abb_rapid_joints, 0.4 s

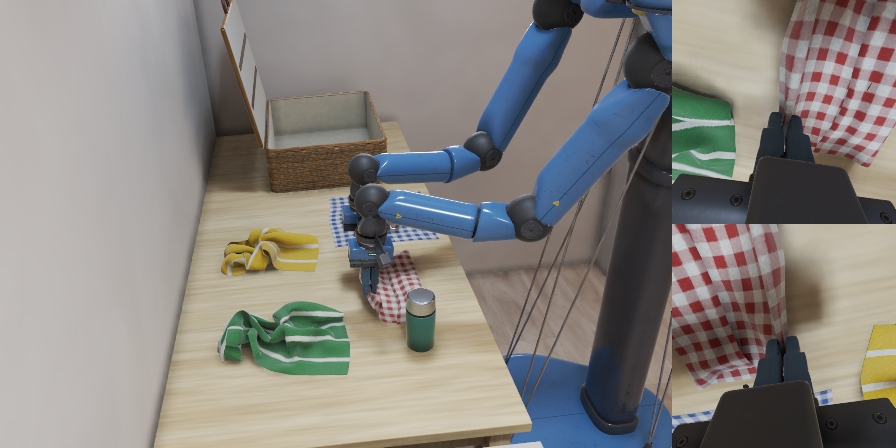R joints -16 24 78 -1 -98 -74, 572 -78 64, 6 0 -100, 100 -1 6, 7. L joints -16 24 77 -1 -97 -74, 573 73 64, 6 0 -100, -100 1 -6, 7. Torso joints 716. Base. Camera 707 1207 926, -5 -85 -52, -99 10 -6
T_ROB_R: MoveAbsJ [-16.1,23.6,77.5,-1.1,-97.7,-73.6], vmax, fine, tool0;
T_ROB_R: g_MoveTo 6.7;
T_ROB_L: MoveAbsJ [-16.5,24.1,76.6,-0.8,-97.3,-74.0], vmax, fine, tool0;
T_ROB_L: g_MoveTo 7.0;
Set_torso [716.0];
Set_base [0.0,0.0,0.0];

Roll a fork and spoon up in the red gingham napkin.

T_ROB_R: MoveAbsJ [-18.2,16.1,92.7,-2.6,-102.7,-72.1], vmax, fine, tool0;
T_ROB_R: g_MoveTo 4.5;
T_ROB_L: MoveAbsJ [-18.3,16.6,91.9,-2.0,-102.6,-72.6], vmax, fine, tool0;
T_ROB_L: g_MoveTo 5.9;
Set_base [0.3,0.1,0.0];
